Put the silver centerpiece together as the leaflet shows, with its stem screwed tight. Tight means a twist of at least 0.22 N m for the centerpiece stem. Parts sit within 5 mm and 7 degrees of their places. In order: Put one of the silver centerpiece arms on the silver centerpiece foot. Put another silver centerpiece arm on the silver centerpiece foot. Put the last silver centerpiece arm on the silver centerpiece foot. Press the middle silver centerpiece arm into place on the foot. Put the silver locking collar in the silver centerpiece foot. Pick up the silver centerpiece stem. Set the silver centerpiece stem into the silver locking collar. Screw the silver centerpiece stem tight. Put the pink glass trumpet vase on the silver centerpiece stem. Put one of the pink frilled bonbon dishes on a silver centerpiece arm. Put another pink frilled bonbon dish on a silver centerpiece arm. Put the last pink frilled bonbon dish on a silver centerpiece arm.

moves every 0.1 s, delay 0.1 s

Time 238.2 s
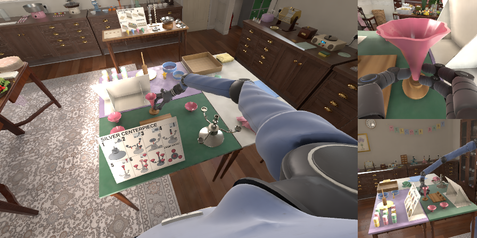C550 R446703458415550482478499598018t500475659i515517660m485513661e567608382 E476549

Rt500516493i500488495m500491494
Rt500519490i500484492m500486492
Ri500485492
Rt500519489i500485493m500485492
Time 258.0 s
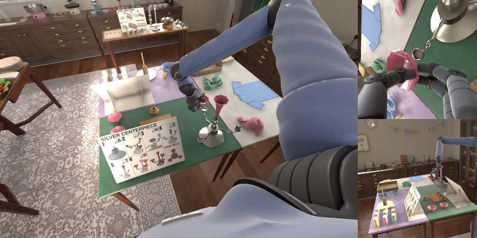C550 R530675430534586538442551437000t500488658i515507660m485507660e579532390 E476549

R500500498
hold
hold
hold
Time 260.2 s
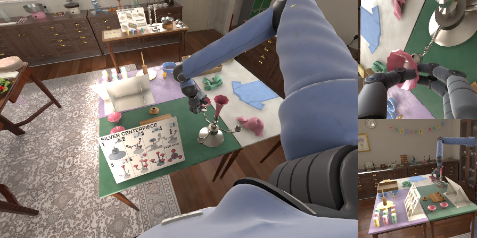C550 R534676426534586537441550437000t500488658i515507660m485507660e583533389 E476549

R502501494
R502501494
R501501494500500501500
R501502495e523504493
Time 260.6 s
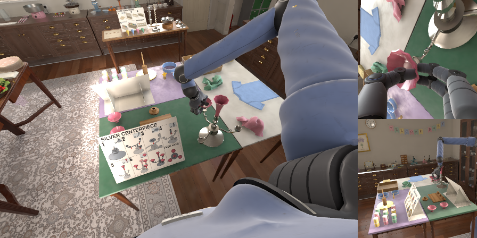C550 R535677424533587537441550437000t500488658i515507660m485507660e585533388 E476549

R500503497
R498504498
R498504498
R499504498
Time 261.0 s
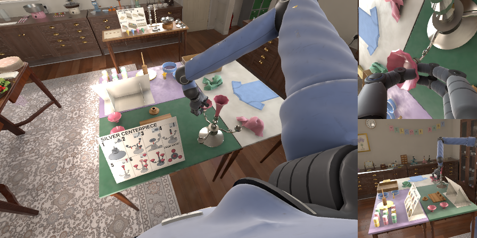C550 R535678423533587537441550437000t500488658i515507660m485507660e585534388 E476549

R499504498
R499505499
R498505499
R498505498
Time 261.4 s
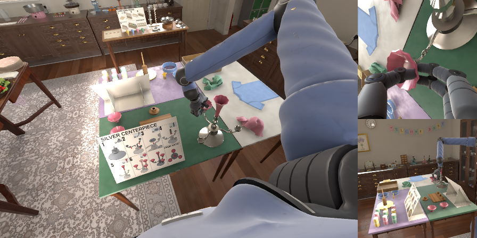C550 R535680423533587537441550437000t500488658i515507660m485507660e584535389 E476549

R499505498
R499505498
hold
hold
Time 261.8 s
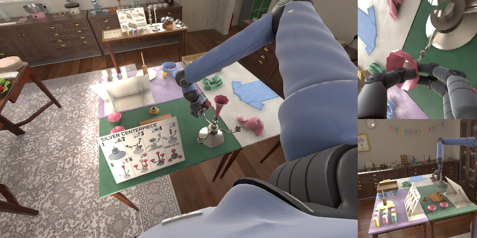C550 R535682423533587537441550437000t500488658i515507660m485507660e584536389 E476549

hold
Rt500509495i500491494m500491495
R499500498t500501500i500499500m500499500
Rt500499500i500501500m500501500
Rt500497500i500503500m500503500
Rt500496500i500504500m500504500
R499500499t500493500i500510500m500509500
Rt500485501i500517500m500517500
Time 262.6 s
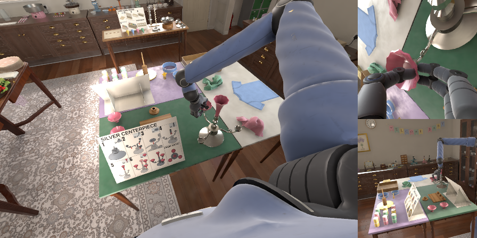C550 R535682423533587537441550437003t500484658i515510660m485510660e584536389 E476549

Rt500483500i500520500m500519500
Rt500488500
Ri500508500
R497496496t500497501i500505500m500505500
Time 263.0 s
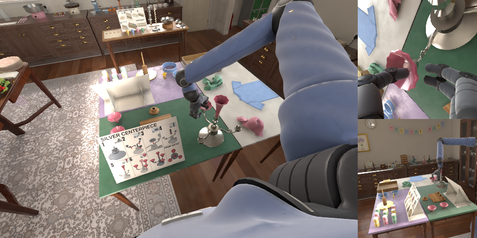C550 R535682423533587537441550437038t500468659i515529660m485529660e584536389 E476549

R495489493
R486481490498497500500t500499500
R473473486495492500500e512485494
R460475488491484499500e506484496
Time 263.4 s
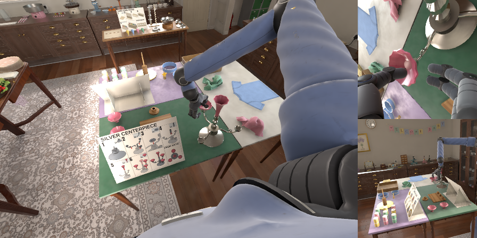C550 R531676420531588537443548434043t500466659i515533661m485532660e582531389 E476549

R448487494486474499500e507493497
R440498500484467501500e507501498
R439505501484463503500e507507499
R438508502485461504500e507510500
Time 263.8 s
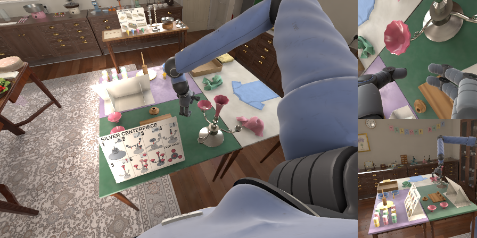C550 R508671418518594528477532408043t500466659i515533661m485532660e575528390 E476549

R438511502487460506500e505513501
R438513501490460508500e505514501
R439515500492460509500e503517502
R440516497494460510500e504519502
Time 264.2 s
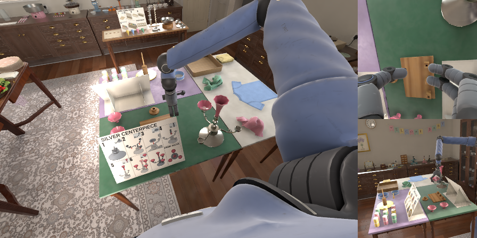C550 R481676419497599515533515407043t500466659i515533661m485532660e566531392 E476549

R440516494496460512500e502518502
R441518491499460513500e499522503
R440518489501460514500e498523503
R441518487503462516500e498524502
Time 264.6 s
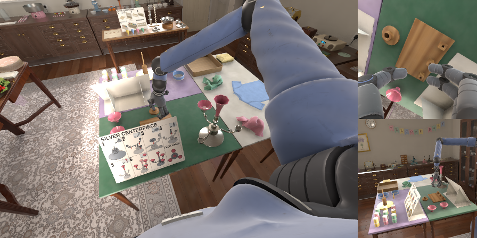C550 R454684416477597502578520441043t500466659i515533661m485532660e556538394 E476549

R442518485504463517500e496526503
R444518485506464517500e494526503
R444519485508467518500e496536502
R449523485508471517500e500547501
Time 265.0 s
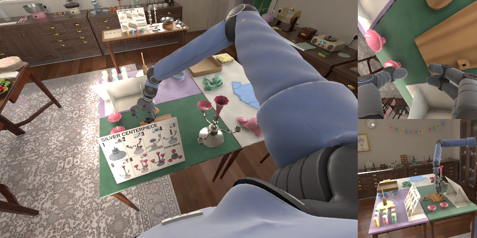C550 R428692409457590489590542492044t500466659i515533661m485532660e545550396 E476549

R454522487507476515500
R463520489506484512500
R476518492504492507500
R488513495502497504500
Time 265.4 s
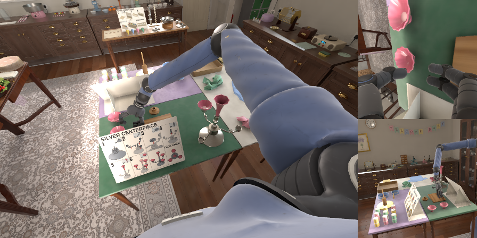C550 R410699403446582481578557524044t500466659i515533661m485532660e537561395 E476549

R496506498501499502500
hold
hold
R499501499
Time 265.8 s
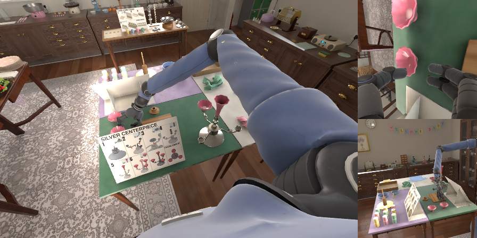C550 R408701403444581481577559526044t500466659i515533661m485532660e536562395 E476549

hold
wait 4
R500501499
R501501499
hold
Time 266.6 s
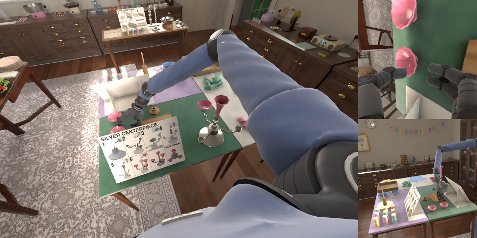C550 R408701403444581481577559526044t500466659i515533661m485532660e537563395 E476549

hold
R499500499
R498501499t500506500i500495500m500496500
R494506498m500495500
R488512496t500506500i500494500m500495500
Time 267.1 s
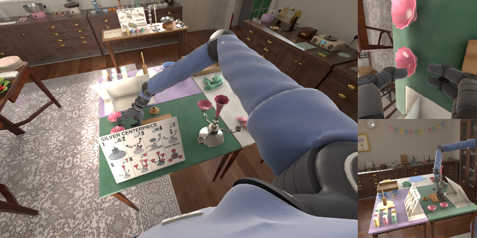C550 R407702403444581481577559526037t500470659i515530660m485530660e536564395 E476549

R484517495i500494500m500495500
R483520495t500502500i500495500m500495500
R486519495t500502500i500494500m500495500
R490514496t500502500i500494500m500495500
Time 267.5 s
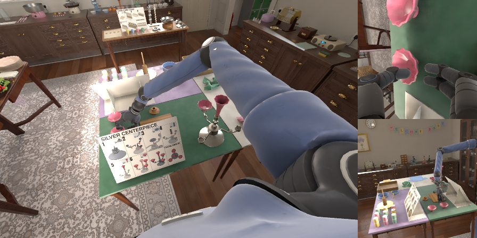C550 R401710401444581481577559526028t500473659i515524660m485524660e528570393 E476549

R496507497t500503500i500495500m500495500
R498502497t500504500i500494500m500495500
Rt500504500i500494500m500495500
Rt500504500i500494500m500495500
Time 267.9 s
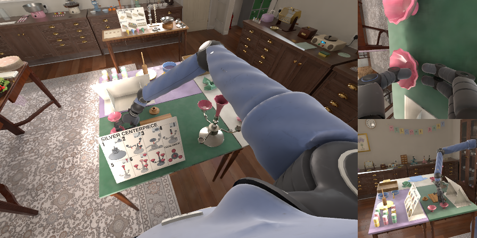C550 R400712401444581481577559526018t500477659i515517661m485519660e527572393 E476549

Rt500504500i500494500m500495500
Rt500504500i500494500m500495500
Rt500504500i500494500m500495500
R500500499t500505500i500495500m500495500
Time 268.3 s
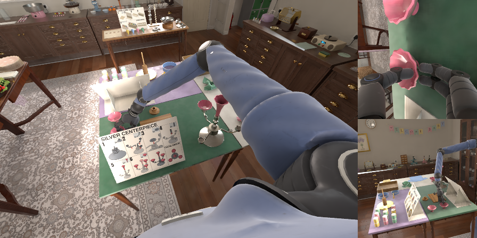C550 R400712401444581481577559526007t500482659i515510661m485513660e527572393 E476549

Rt500505500m500495500
Rt500505500m500495500
Rt500505499i500499499
Rt500504497i500495497m500497498
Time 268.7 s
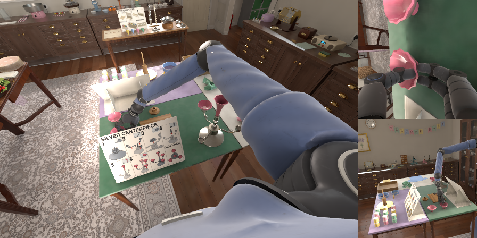C550 R400712401444581481577559526000t500486660i515508661m485508661e527572393 E476549

Rt500508493i500491494m500494495
Rt500511491i500487492m500491493
R499499499t500511492
R500492499t500512493i500488493m500490495
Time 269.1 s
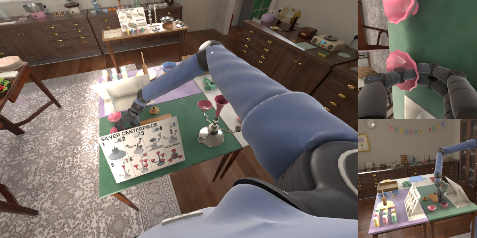C550 R400712401444581481577559526000t500488657i515507660m485507659e527572393 E476549

R501482499
R505469498500501499500
R510458497t500513492i500487492m500489494e531467505
R517452496500501499500t500515491i500485491m500488493
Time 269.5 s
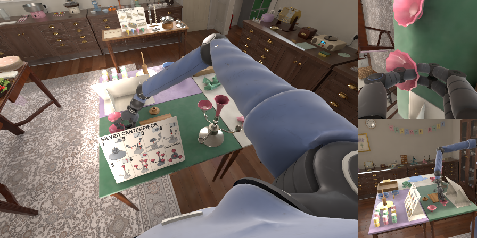C550 R402699400444581482577558525000t500488658i515507660m485507659e533562394 E476549

R524452495500502499500t500516490m500487492
R530452494499502499500i500484490
R533451494499502499500
R535452493499503499500e556465495
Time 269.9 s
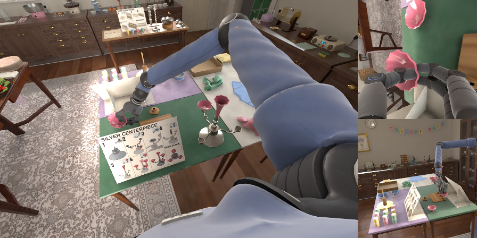C550 R415678398445582485579557522000t500488658i515506660m485507659e549547395 E476549

R538452492499503498500
R540454491499503498500
R542456490499503498500
R546461488499504498500
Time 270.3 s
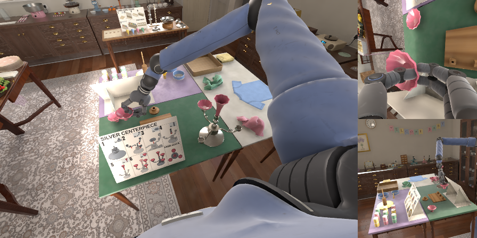C550 R433656395445583488581556517000t500488658i515506660m485507659e570530392 E476549

R548464487500504498500e571479479
R551469486500504498500e573482475
R553474485499504498500e575489471
R555480483499505498500e577497467
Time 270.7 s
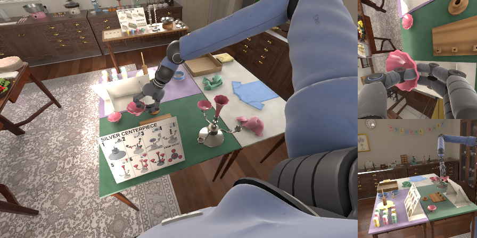C550 R455642390446584492583555512000t500488658i515506660m485507659e594522383 E476549

R556483481499505498500e578502463
R557489480499505498500e581508458
R558495480499505498500e579516454
R558499480499505498500e580523449
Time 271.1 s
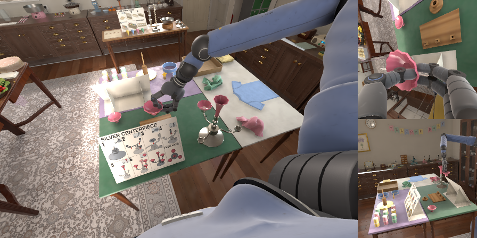C550 R481637382447585496585553504000t500488658i515506660m485507659e621522369 E476549

R555502480500505498500e577529446
R553506481500505498500e572534443
R551507483499504498500e568540440
R550508485499504498500e564544436
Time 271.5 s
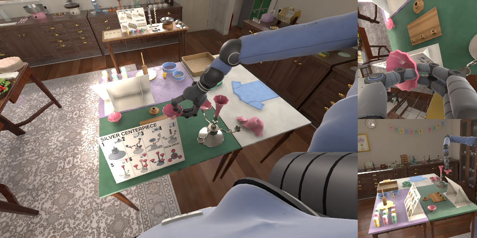C550 R504638375448585500585552498000t500488658i515506660m485507659e645532351 E476549

R549510487500505498500e560547432
R547510489500505499500
R546511491499504499500
R546511493500504498500
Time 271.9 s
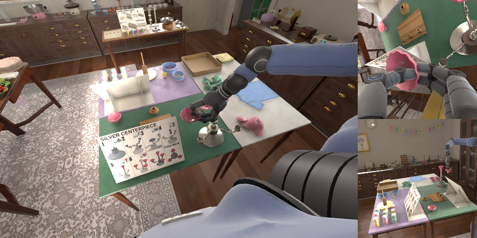C550 R526642371448585504585552492000t500488658i515506660m485507659e664549328 E476549

R548513495500505498500e536552426
R552516497500505498500e531552422
R556520499500505498500t500516490i500483489
R557522502500505499500
